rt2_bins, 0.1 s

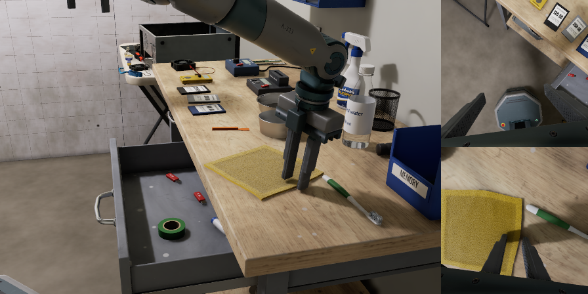R 397 -800 173, 5 12 -99, -37 -92 -12, 33. L 603 -39 432, 0 0 -100, 0 -100 0, 128. Camera -380 -1073 603, 79 46 -41, 51 -86 2

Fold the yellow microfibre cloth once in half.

0 128 128 127 128 128 128 190 128 128 128 128 128 128 0
